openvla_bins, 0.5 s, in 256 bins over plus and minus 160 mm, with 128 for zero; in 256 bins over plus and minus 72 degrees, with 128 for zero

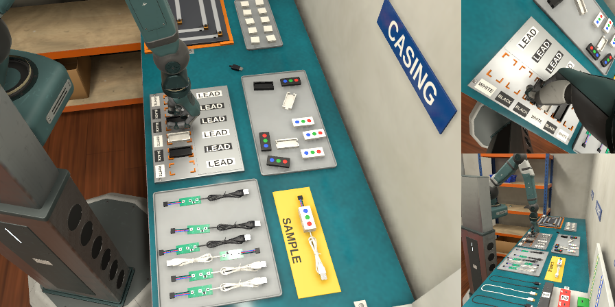R -156 -82 1042, -59 49 64, 80 29 52, 0, tips 43 59 112, 20 42 63, 5 46 117. Base. Camera 846, -1 -57 -82

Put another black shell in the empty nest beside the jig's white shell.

128 133 135 128 128 128 0 128 128 128 128 128 128 128 128 128 128 128 128
